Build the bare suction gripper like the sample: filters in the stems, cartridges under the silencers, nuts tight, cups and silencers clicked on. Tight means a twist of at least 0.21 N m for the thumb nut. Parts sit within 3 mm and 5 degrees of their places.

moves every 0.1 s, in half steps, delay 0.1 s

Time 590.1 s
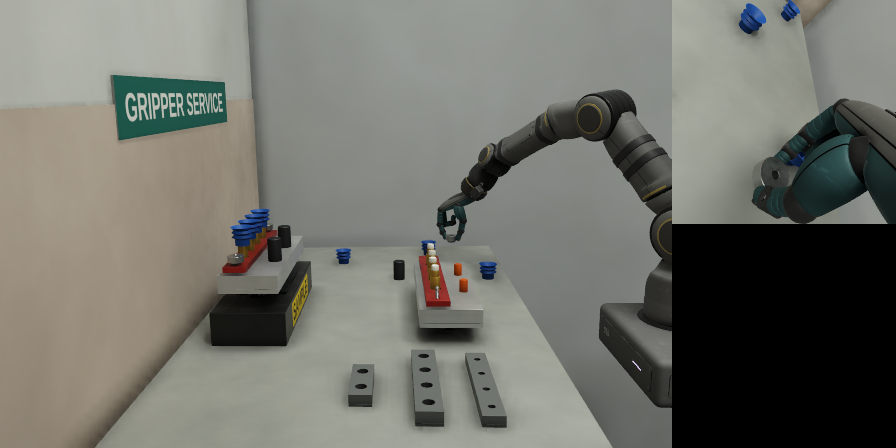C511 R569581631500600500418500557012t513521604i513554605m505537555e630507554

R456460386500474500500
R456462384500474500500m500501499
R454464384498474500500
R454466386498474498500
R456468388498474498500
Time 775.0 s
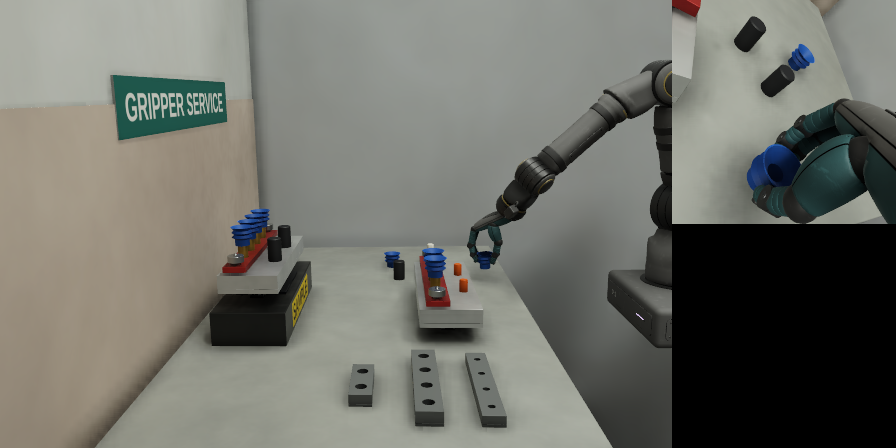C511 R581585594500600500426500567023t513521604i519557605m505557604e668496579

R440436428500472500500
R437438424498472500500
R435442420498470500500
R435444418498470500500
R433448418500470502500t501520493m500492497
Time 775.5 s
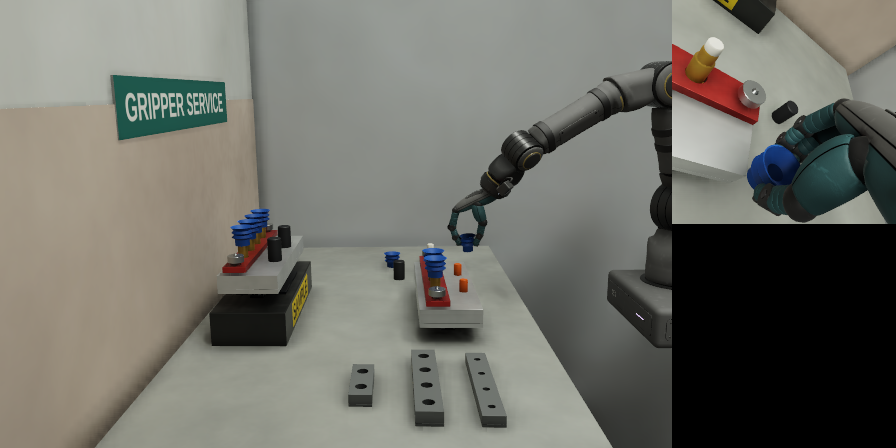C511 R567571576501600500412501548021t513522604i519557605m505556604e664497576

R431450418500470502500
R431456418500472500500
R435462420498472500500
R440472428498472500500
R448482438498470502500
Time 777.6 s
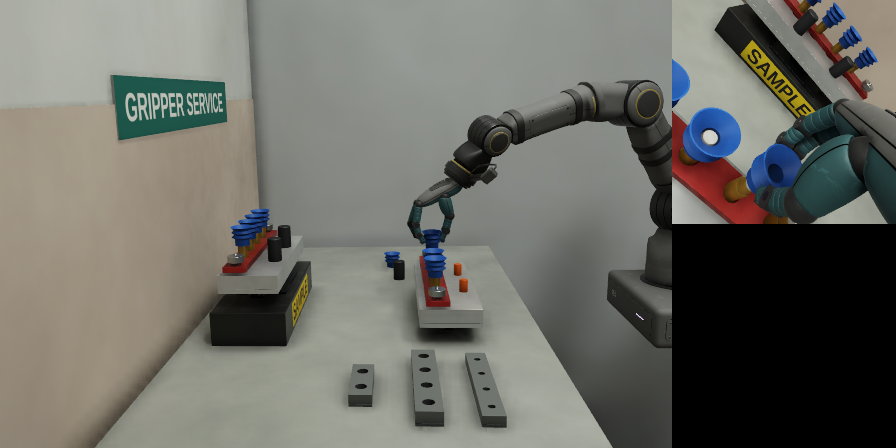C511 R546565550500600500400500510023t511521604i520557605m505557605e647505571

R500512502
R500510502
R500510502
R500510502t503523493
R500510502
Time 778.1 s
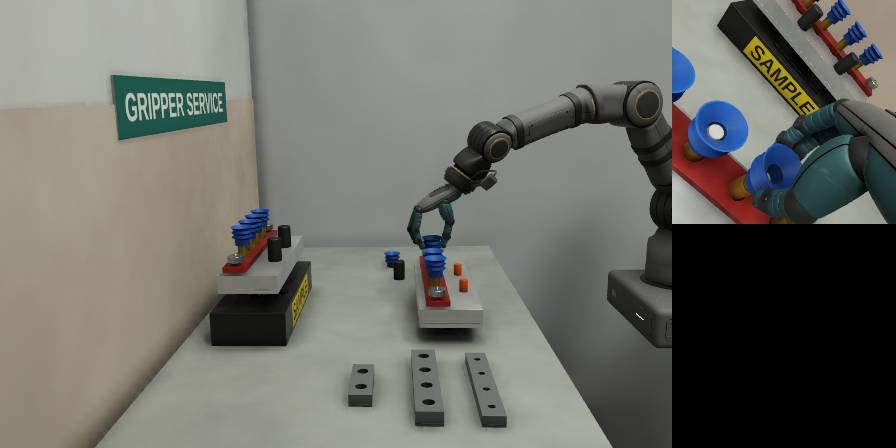C511 R546567550500600500400500510026t511519604i520558605m505558605e647505571

R500510500
R500512500
R500510502
hold
hold
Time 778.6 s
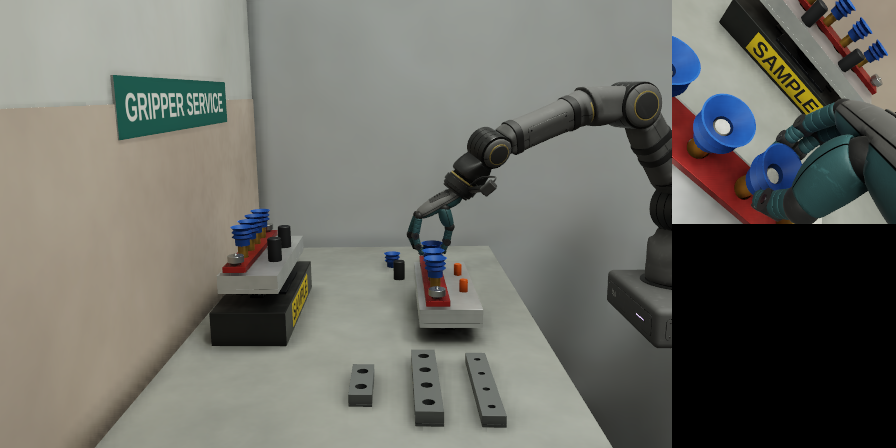C511 R546570550500600500400500510028t512518604i520559606m504559605e647506570

hold
R500506500t504532488i497483494m500485494
R500512500t504533487i497482494
R500518500t505534487
R500524502t505534486m501485494
R500524502
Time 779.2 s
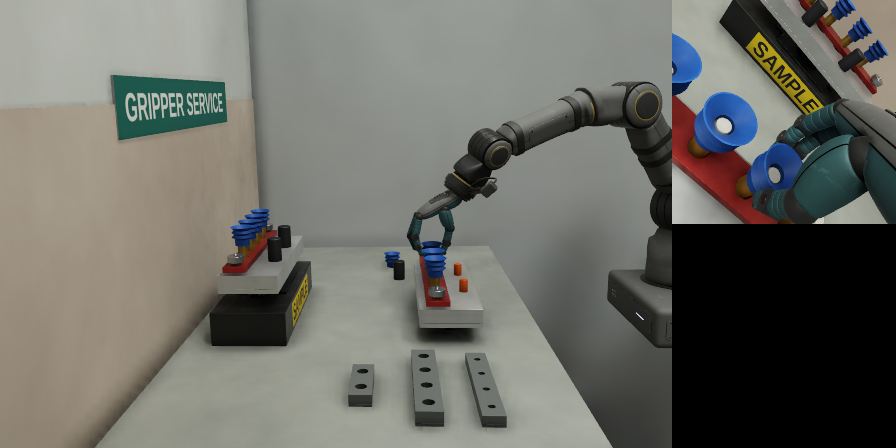C511 R546570550499600500400499510027t511519604i520559605m504558605e646506570

hold
R500514500m500484494
R500504500
R500498500
R500492500
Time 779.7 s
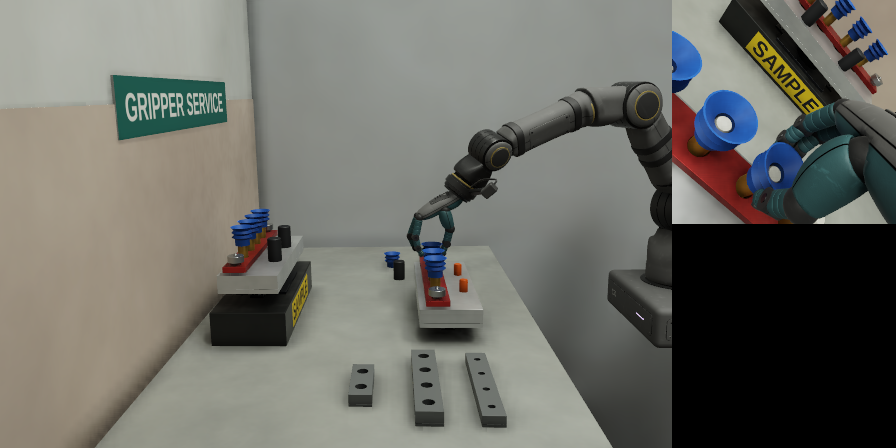C511 R546570550499600500400499510027t512519604i520559605m505559605e647506570

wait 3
R500496500t502518495i499491498m500491497
R500498500t500499500i500499500m500499500
Ri500501500m500501500
Rt500499500i499502500m500502500
Rt500499500i499502500m500502500
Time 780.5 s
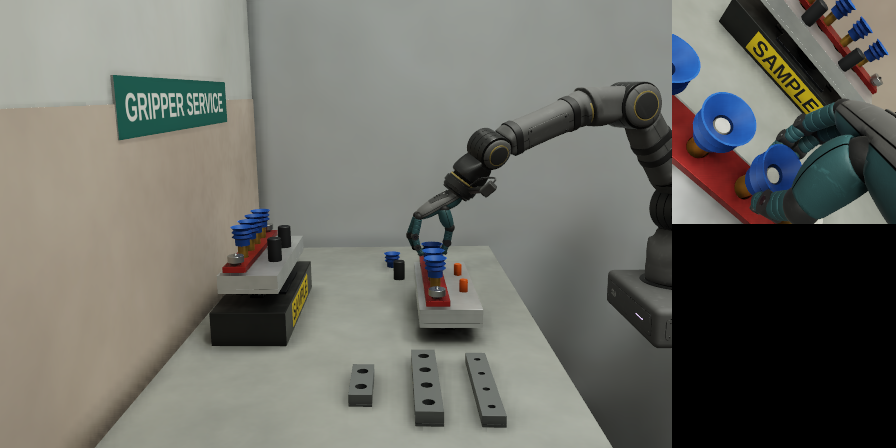C511 R546570550500600500400500510032t512516604i520561606m505561605e647506570

Rt500498500i500503500m500502500
Rt501492500i500508500m500508500
Ri500508500m501511499
Rt501495500i500505500m501507500
Rm500501500
R502500504t500501500
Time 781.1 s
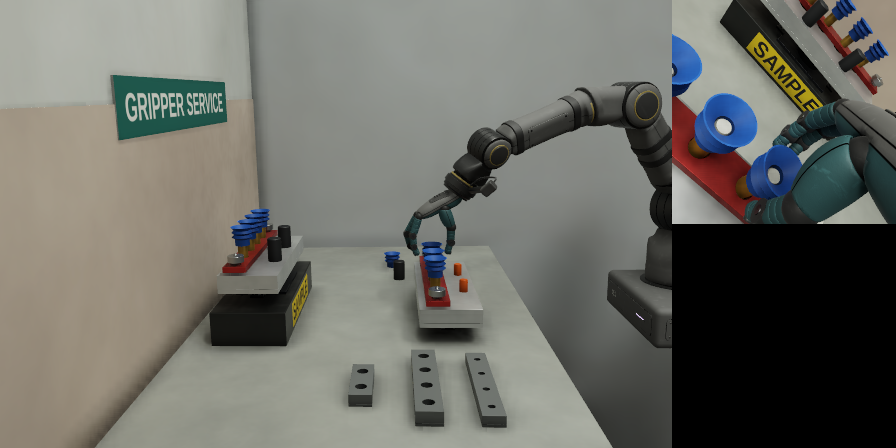C511 R546570550500600500400500510049t512509604i520569606m506571605e647506570

Rt500501500
hold
hold
hold
R498486502t500495500i500505500m500505500
R498470502
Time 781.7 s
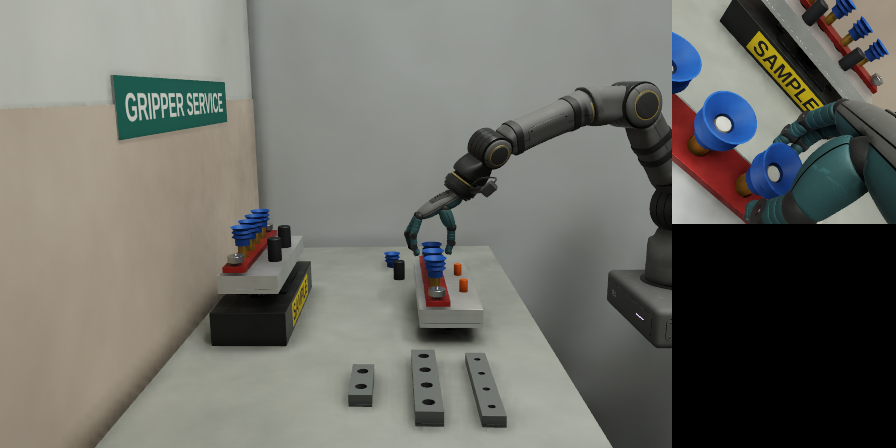C511 R546570550500600500400500510047t512509604i520569606m505569605e647506570

R498448506
R498434514500504500500
R492432544500506500500
R489442574498508500500
R484468604498508500500
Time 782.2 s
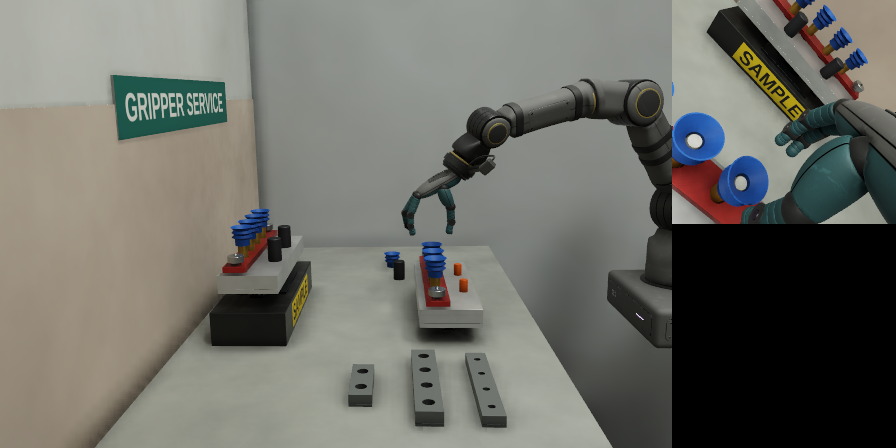C511 R545557555500600500401500512056t512505604i520574606m505574605e648504573

R484492616500508500500
R482514619500508500500
R482526619500508500500
R484534620500510500500
R484540618500510500500
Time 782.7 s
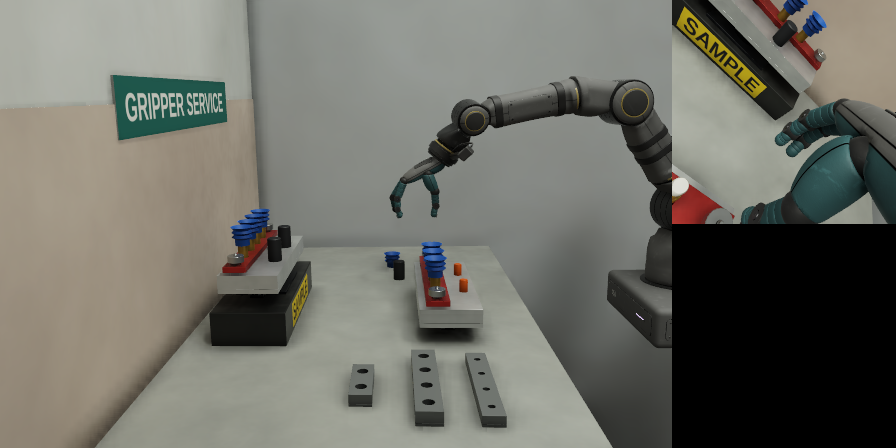C511 R541558581500600500402500519056t512505604i520574606m505574605e646505581

R484544614500508500500
R482548613500508500500
R484552612500508500500
R484554610500510500500
R486556606500510500500
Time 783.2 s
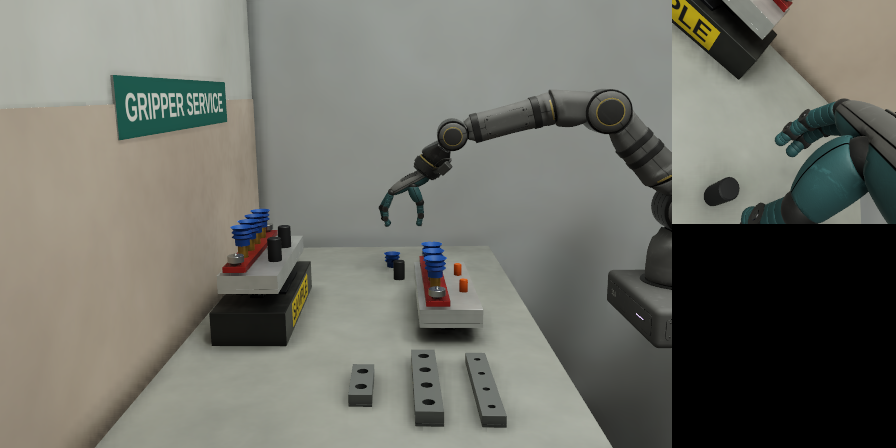C511 R538569607500600499403501525056t512505604i520574606m505574605e639511590

R486556602502508500500
R487554588502508500500
R489550574500508502500
R492542552500510502500
R497534536500508502500
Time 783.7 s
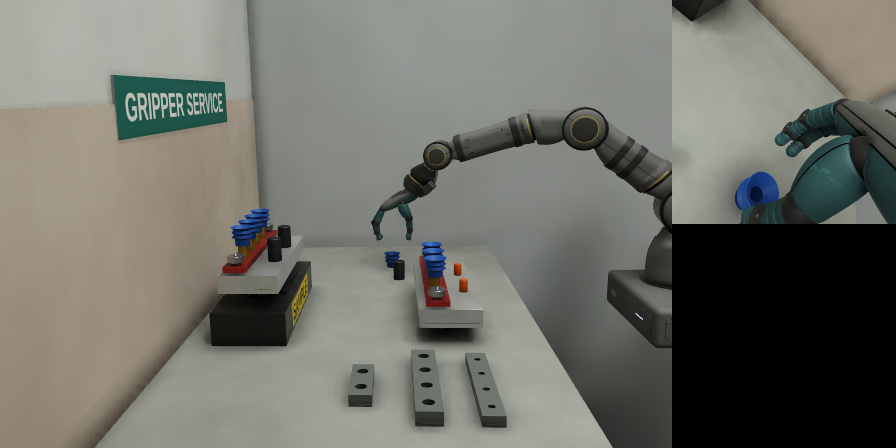C511 R535581627500600499405500532056t512505604i520574606m505574605e633520598

R497520518
R500508508500502500500
hold
hold
hold
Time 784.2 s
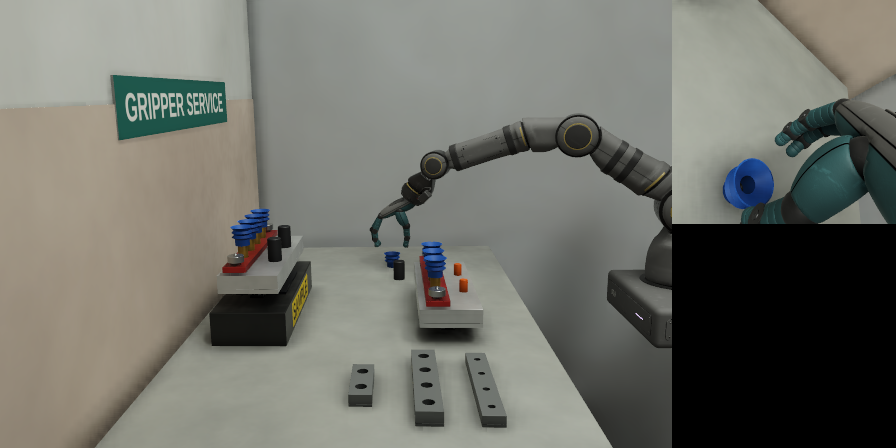C511 R534585631500600500406500535056t512505604i520574606m505574605e632522599

hold
hold
hold
R500498498
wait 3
R500516502t500504500i500499500m500497500
R500532502t500506500i500497500m500495500
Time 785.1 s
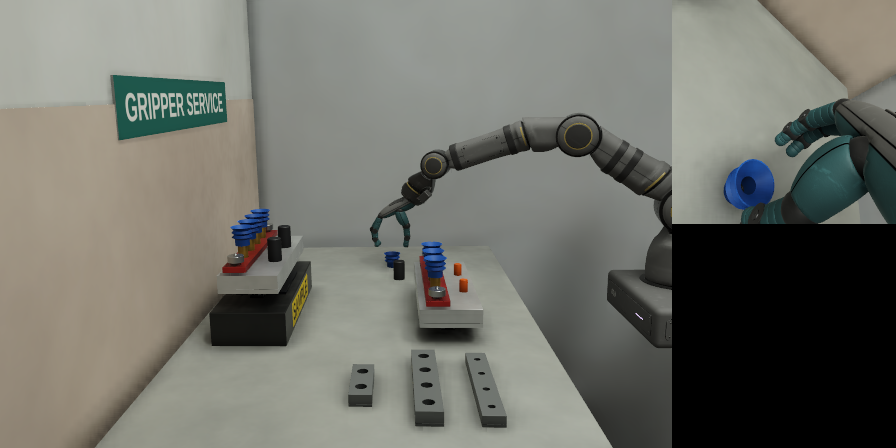C511 R534585630500600500406500535056t512505604i520574606m505574605e632522599

R500542502
R500542502t500505500i500497500m500495500
R500532502t500504500i500496500m500495500
R502522500t500504500m500495500
R502512500t500504500i500496500m500495500
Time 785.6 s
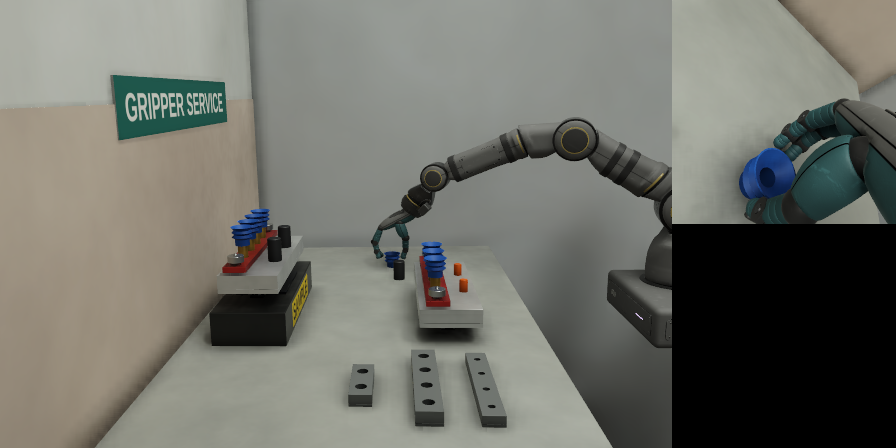C511 R534593631500600500406500535043t513512604i520569606m505566606e630524599

Rt500504500i500495500m500495500
Rt500504500i500495500m500495500
Rt500504500i500494500m500495500
Rt500504500i500494500m500494500
Rt500499500i500493500m500500499
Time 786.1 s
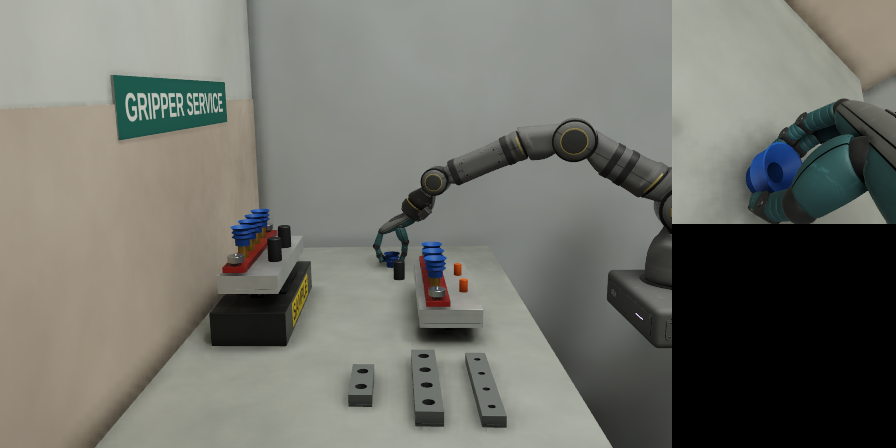C511 R534594631500600500406500535032t513516605i520562606m505560606e630524599

Rt500501499i500498499m500498499
Rt501511498i499496499m500495498
Rt502521495i499493498m500490497
Ri499492498m500491497
Rt501517496i499491498
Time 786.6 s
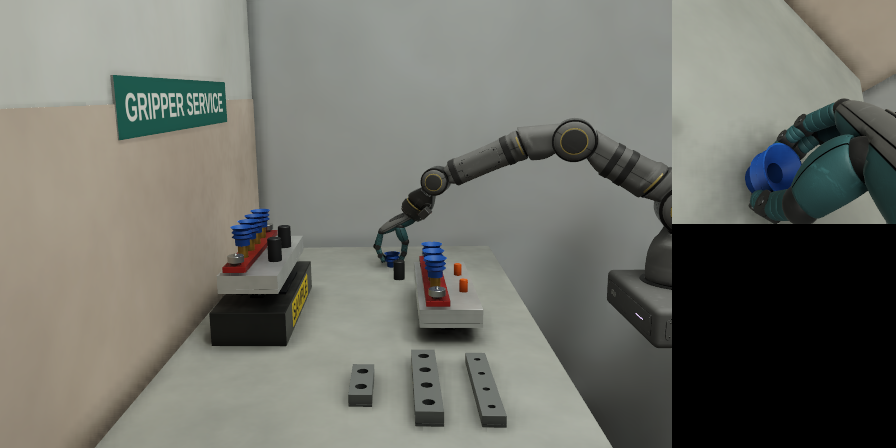C511 R534594631500600500406500535027t513519604i520559605m505558605e630524599

Rm500491497
hold
hold
hold
R500486496
R502472488500498500500
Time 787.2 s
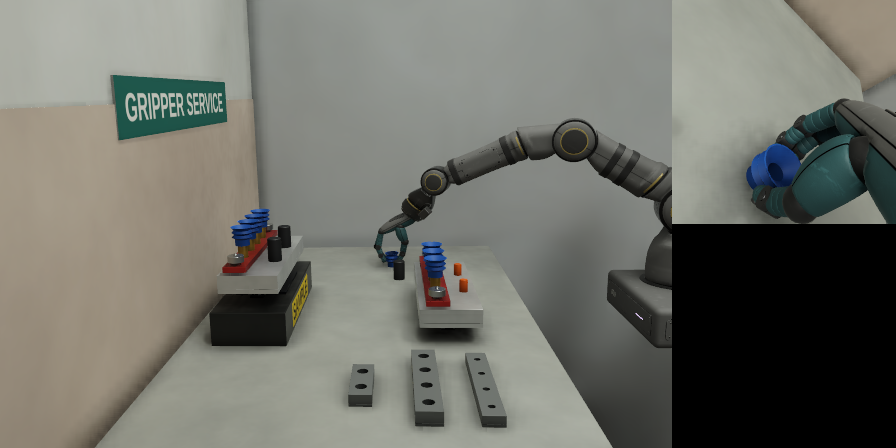C511 R534594631500600500406500535023t513521604i520557605m505556605e631524599

R505458470500494500500
R510452450500492500500t500515496i499492498m500491497
R515446428500490500500
R517440413500490500500
R519438401500490500500
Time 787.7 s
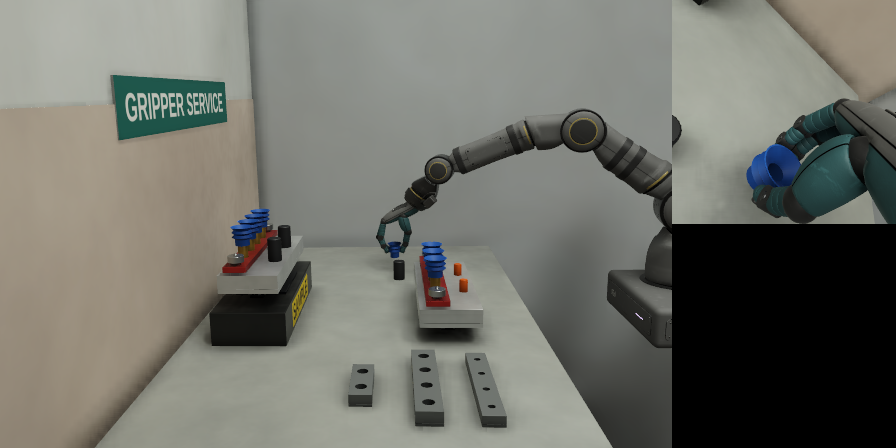C511 R536584621500600500405500530022t513521604i519556605m506556605e636515593

R522440395500490498500
R522442393500490498500
R522444391500490498500t501518495m499491497
R520446391500490500500t501519495i500492498
R522448389500490500500
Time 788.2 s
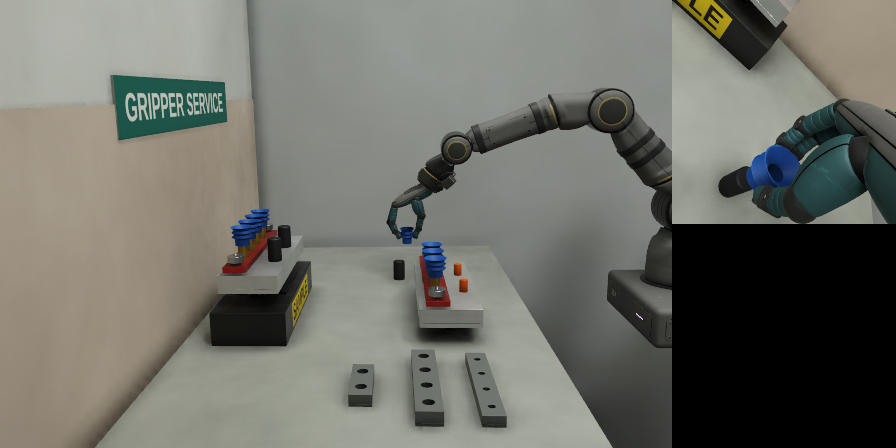C511 R541571596500600500402500522022t513521604i519556605m506555605e644506583

R522454391498490500500
R522458393498490498500m499490496
R519468405500490498500
R515478416500492500500
R512496438500492500500
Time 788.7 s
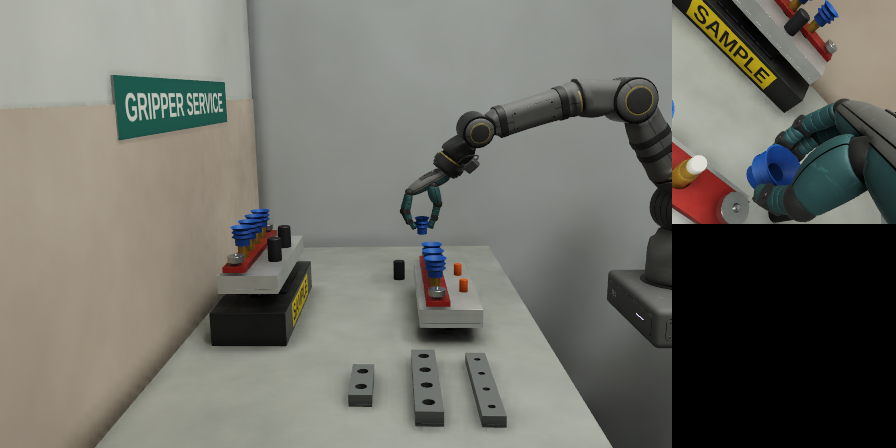C511 R546561572500600500401500514021t513522604i520556605m505555605e650503577

R508508456498490500500
R503510478
R500506492
hold
hold
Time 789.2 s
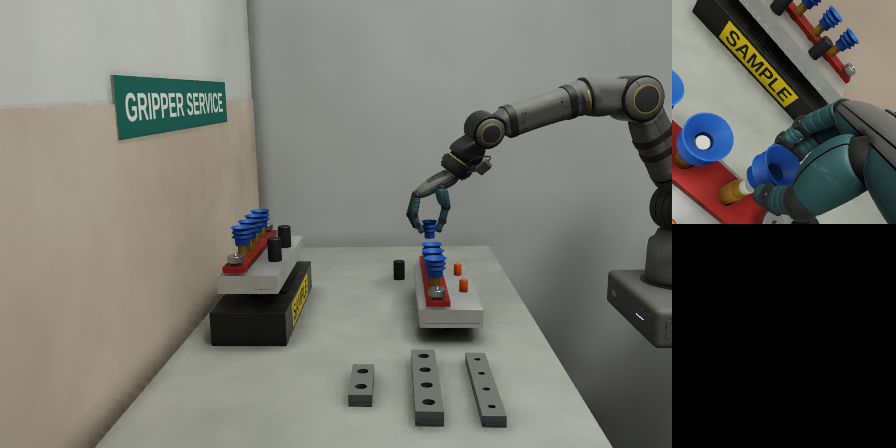C511 R547562564500600500400500510021t513522604i520556605m505555605e650503576

hold
hold
hold
R500500504
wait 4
R502502502
R504506502
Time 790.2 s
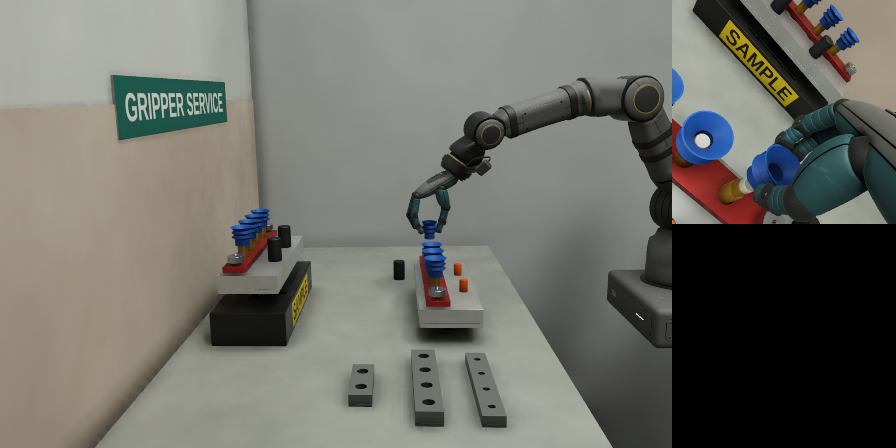C511 R547562564500600500400500510021t513522604i520556605m505555605e650503576

R502510502
R500510502
R500512502
R500512502
R500512500
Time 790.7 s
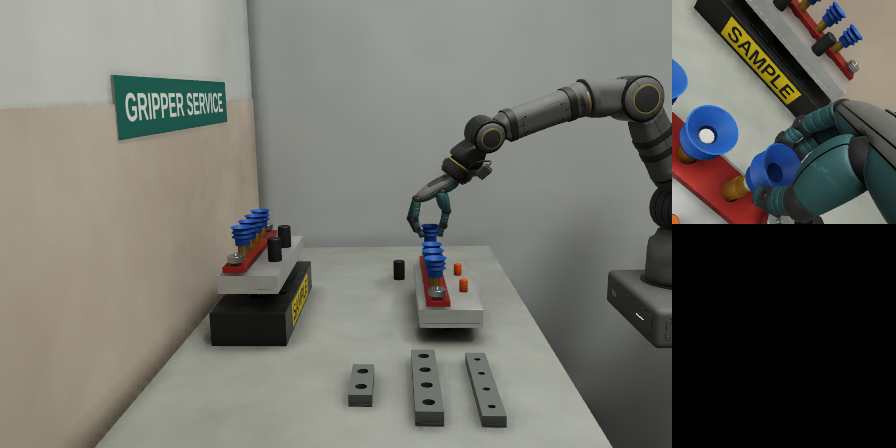C511 R547565564500600500400500510023t513520605i521557605m505556605e650503576

R500510500
R500510502t501522493
R500510502
R500510502
R500510502t502524492i498489497m500488495
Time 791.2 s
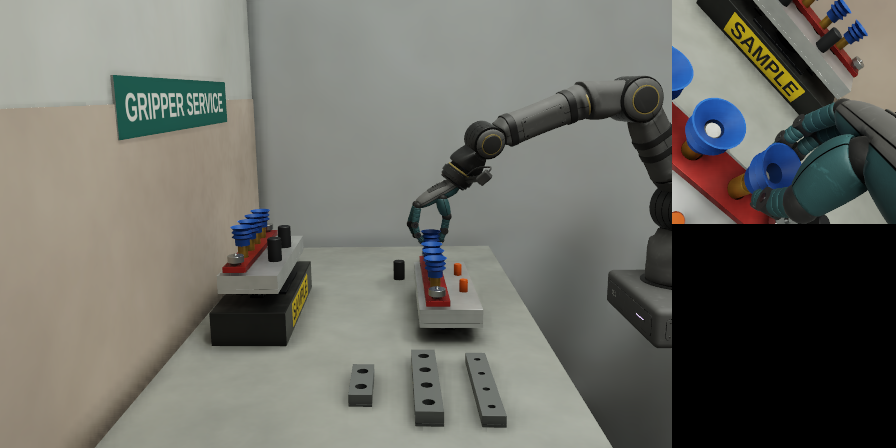C511 R547568564500600500400500510026t512518605i521558605m505557605e649503575

R500510502t502525492
R500510502t502526492m500487495
R500508500t502526492
hold
hold
